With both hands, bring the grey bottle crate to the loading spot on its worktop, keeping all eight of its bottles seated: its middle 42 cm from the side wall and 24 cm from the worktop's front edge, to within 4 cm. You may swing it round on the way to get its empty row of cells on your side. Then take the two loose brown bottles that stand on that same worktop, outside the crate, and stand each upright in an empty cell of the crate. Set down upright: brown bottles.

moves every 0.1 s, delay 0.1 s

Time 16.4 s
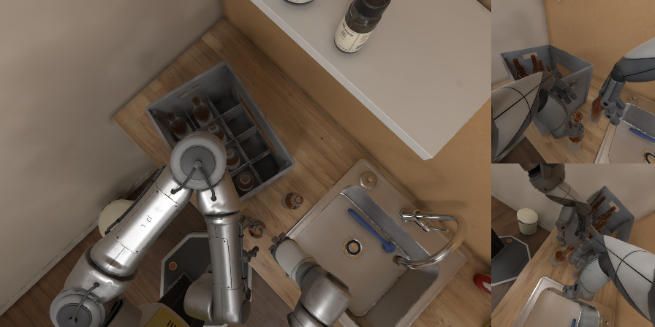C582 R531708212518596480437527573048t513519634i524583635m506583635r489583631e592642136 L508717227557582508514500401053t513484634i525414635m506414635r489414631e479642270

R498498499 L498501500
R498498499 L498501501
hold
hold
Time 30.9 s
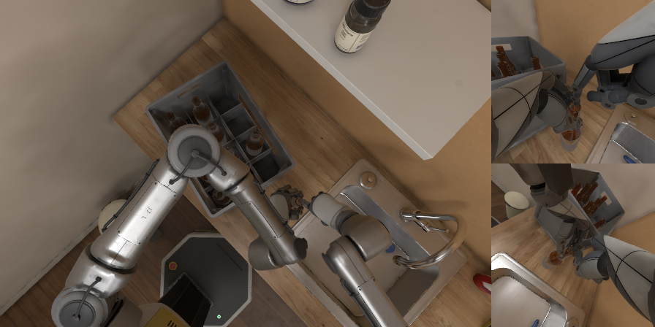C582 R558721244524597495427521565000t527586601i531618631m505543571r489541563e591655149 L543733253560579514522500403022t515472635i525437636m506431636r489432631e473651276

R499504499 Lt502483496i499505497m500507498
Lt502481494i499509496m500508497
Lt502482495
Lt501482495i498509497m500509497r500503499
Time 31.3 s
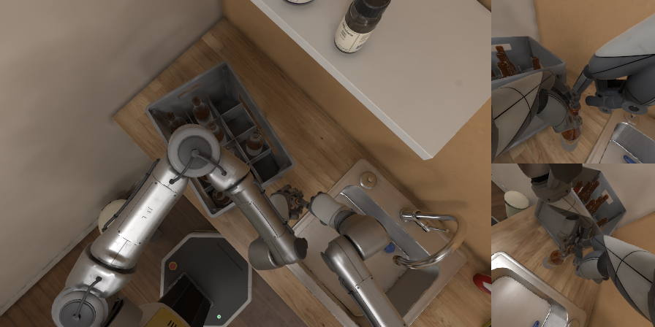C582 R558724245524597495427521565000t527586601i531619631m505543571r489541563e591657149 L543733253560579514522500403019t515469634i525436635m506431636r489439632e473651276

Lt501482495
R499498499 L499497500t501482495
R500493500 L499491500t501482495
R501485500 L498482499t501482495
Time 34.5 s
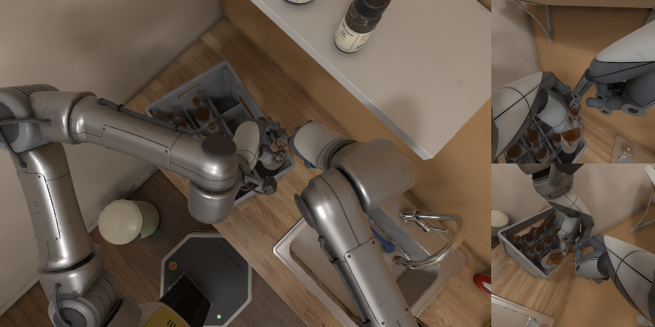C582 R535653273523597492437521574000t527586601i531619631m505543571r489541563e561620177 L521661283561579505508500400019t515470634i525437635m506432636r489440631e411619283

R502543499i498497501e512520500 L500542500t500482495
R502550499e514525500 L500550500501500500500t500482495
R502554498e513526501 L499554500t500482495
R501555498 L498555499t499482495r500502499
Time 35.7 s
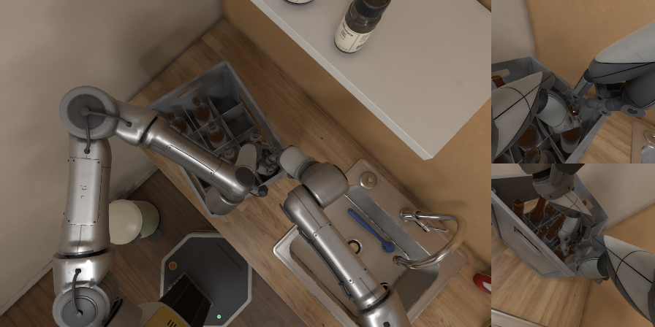C582 R535713274523597492437521574000t527586601i530618631m505543571r489541563e572648178 L521721284561579506508501400019t515470634i525437635m506432636r488440631e424646293

L498518497t499482495
R500499497 L498509497t499482495
Lt499482495
Ri501501499 L499501497t499482495
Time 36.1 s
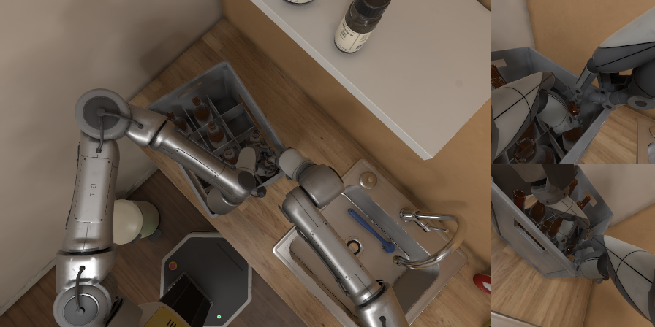C582 R535718274523597493437521575000t527586601i530617632m505543571r489541563e572650178 L521730284561579506508501400019t515470634i525437635m506432636r489440631e427651293

Ri501502499 Lt498482495i499508497
Lt498482495
Lt498482495
R501499497 Lt498482495r500501500
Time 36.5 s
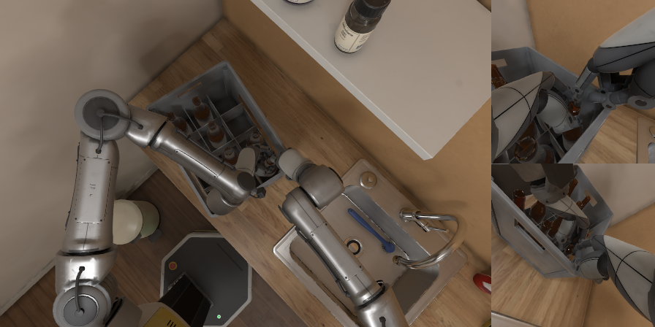C582 R535718273523597493437520575000t527586601i531618631m505543571r489541563e572651178 L521730284561579506508501400019t515470634i525437635m506432636r489440631e427652293

Lt498482495
Lt498482495
Lt498482495r500502499
Lt498482495
Lt498484495i499507497m500507497
R500492497 Lt499493498i499503499m500503499r500501500
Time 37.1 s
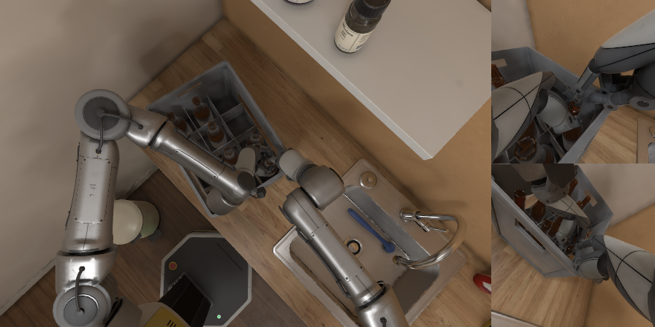C582 R536718273523597493437520575000t527586601i531618631m505543571r489541563e573651178 L521730284561579506508501400019t515470634i525437635m506432636r489440631e427652293

R499482496 L500500498t500501500i500499500m500499500r500500501
R499469493 Lr500499500
R498458490 L500499498i500499500m500499500r500498500
R496452482e503473487 L498491498t500501500i500499500m500499500
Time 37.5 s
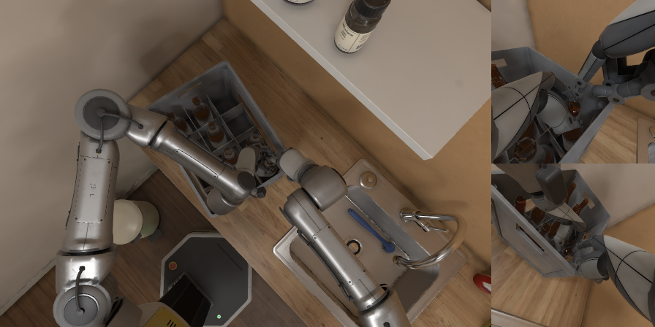C582 R535712272523597493437520575000t527586601i531618631m505543571r489541563e573647177 L521730284561579506508501400022t515472634i525436635m506431636r489440632e427652293

R493453471e505470482 L497480498t500502500i500498500m500498500r500497500
R491459461 L494466496t499505500i500494500m500495500r500493500
R490466454 L491454495t499507499i500488500m500492499r500491500
R490472452 L484448490t499508499i500486500m500490499r500486500
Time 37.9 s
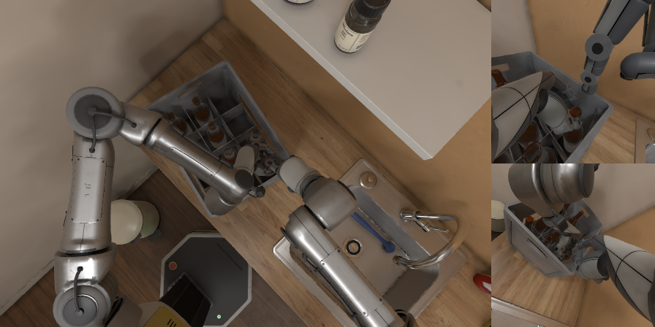C582 R533693262523597493437520575000t527586601i531618631m505543571r489541563e576635168 L519722284561579506509501400027t515474634i526433635m506428636r489436631e424647293

R490475453 L477450485i499489500r500489500e473469492
R492480461 L471456480t500502500r500489500
R494486472 L467462478
R496492484 L471470480
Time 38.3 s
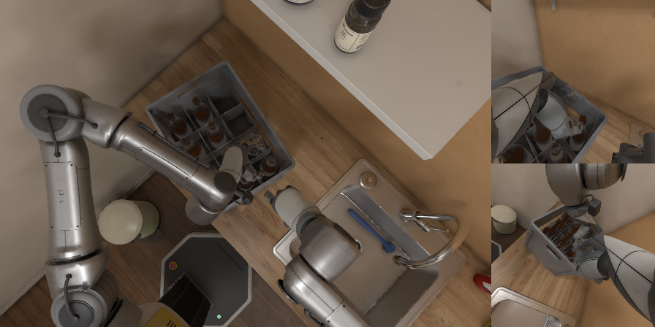C582 R529683244523597494437520575000t527586601i531618631m505543571r489541563e581627155 L511702278562579506509501400046t513481633i525419635m506419635r489422631e412634289

L479479485
L488489491
R501500499
L500499498
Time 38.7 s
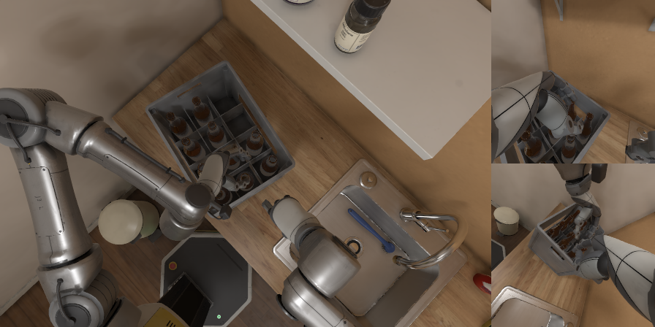C582 R528681240523597493437520575000t527586601i531618631m505543571r489541563e581626152 L501693272562579506509501400046t514480634i525419635m506418635r489418631e404629287

hold
hold
hold
hold
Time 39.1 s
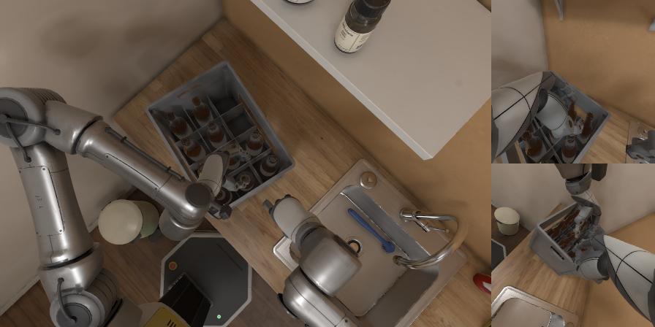C582 R528681240523597493437520575000t527586601i531618631m505543571r489541563e581626152 L501693272561579506508501400046t514480634i525419635m506418635r489418631e403629286

R499499498 L500499497
hold
hold
hold
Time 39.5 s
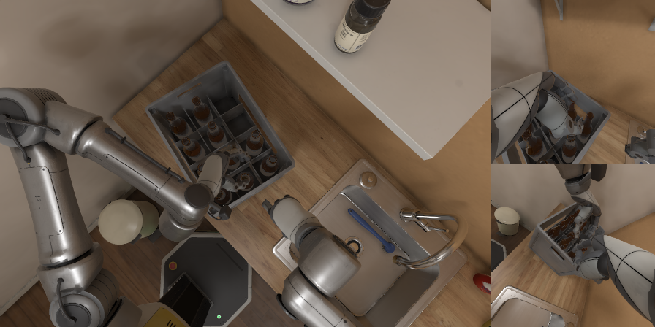C582 R528681240523597493437520575000t527586601i531618631m505543571r489541563e581626152 L501693272561579506508501400046t514480634i525419635m506418635r489418631e404629287

Rt499496505m501500500
Rt495480520i498498502m500498515r500497508
Rt489449533i496496503m500517547r499502537
Rt484421529i495493504m500546562r498531563
Rt487429514i496495502m501568548r498571558
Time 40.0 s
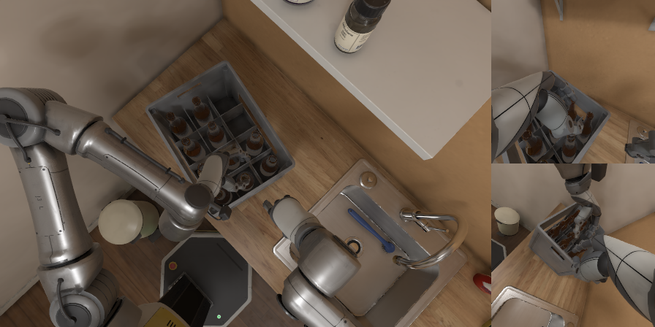C582 R528681240523597493437520575000t523568620i529617633m505541587r489537574e581626152 L501693272561579506508501400046t514480634i525419635m506418635r489418631e404629287

Rt492450500m501555520r500564532
Rt496476496
Rm500511499r501517498
hold
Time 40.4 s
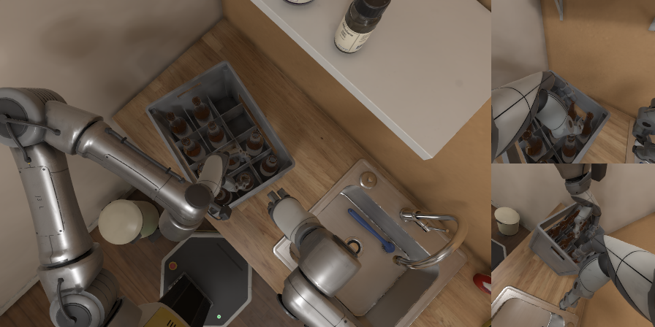C582 R528681240523597493437520575099t509494634i525608636m506609636r488603633e581626152 L501693272561579506508501400046t514480634i525419635m506418635r489418631e404629287

hold
hold
hold
hold
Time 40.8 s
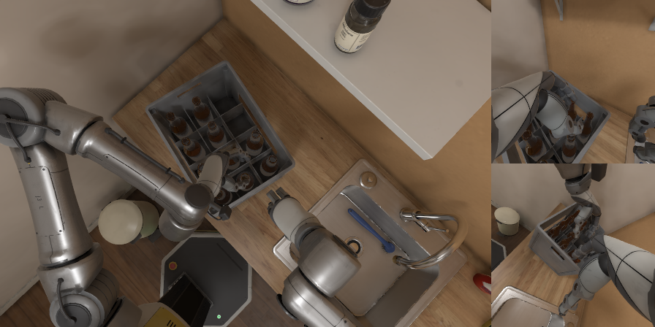C582 R528681240523597493437520575104t509490633i525608636m506613635r488613631e581626152 L501693272561579506508501400046t514480634i525419635m506418635r489418631e404629287

hold
hold
hold
hold
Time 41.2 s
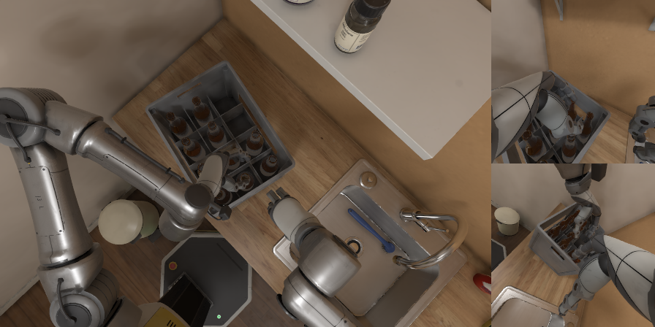C582 R528681240523597493437520575104t509490633i525608636m506613635r488613631e581626152 L501693272561579506508501400046t514480634i525419635m506418635r489418631e404629287

hold
hold
hold
hold
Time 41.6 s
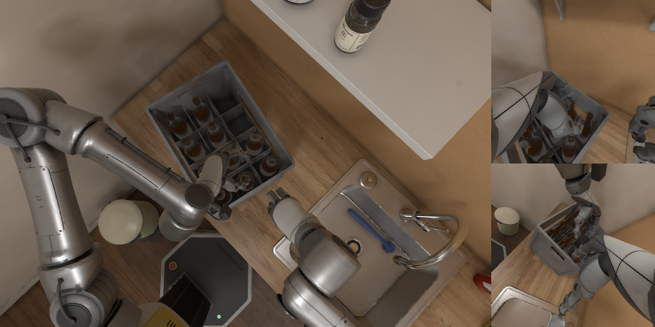C582 R528681240523597493437520575104t509490633i525608636m506613635r488613631e581626152 L501693272561579506508501400046t514480634i525419635m506418635r489418631e404629287

done
